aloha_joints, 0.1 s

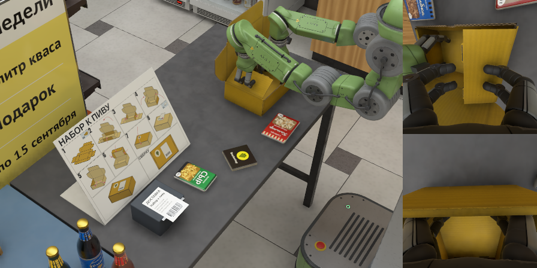R joints -15 5 62 24 144 111 -21, 552 -69 17, 0 0 -100, -100 1 0, 80, tips 19 -48 147, 18 47 147, -18 48 147, -18 -48 146. L joints -1 2 61 45 75 -134 -32, 552 84 115, 0 -42 -91, 1 91 -42, 45, tips 18 29 130, 18 -31 130, -18 -31 130, -18 32 130. Torso joints 711. Base. Camera -211 1406 1298, 43 -57 -70, -80 -61 0
[-0.019, 0.038, 1.061, 0.780, 1.318, -2.341, -0.559, 0.35, 0.018, 0.029, 0.130, 0.018, -0.031, 0.130, -0.018, -0.031, 0.130, -0.018, 0.032, 0.130, -0.262, 0.095, 1.078, 0.419, 2.514, 1.943, -0.359, 0.63, 0.019, -0.048, 0.147, 0.018, 0.047, 0.147, -0.018, 0.048, 0.147, -0.018, -0.048, 0.146, 0.711, 0.000, 0.000, 0.000]

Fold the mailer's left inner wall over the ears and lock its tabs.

[-0.020, 0.048, 1.052, 0.774, 1.319, -2.336, -0.565, 0.36, 0.018, 0.031, 0.130, 0.018, -0.031, 0.130, -0.018, -0.031, 0.130, -0.018, 0.031, 0.131, -0.262, 0.084, 1.051, 0.431, 2.535, 1.902, -0.337, 0.62, 0.019, -0.048, 0.147, 0.018, 0.046, 0.148, -0.018, 0.051, 0.147, -0.018, -0.056, 0.147, 0.710, 0.000, 0.000, -0.001]
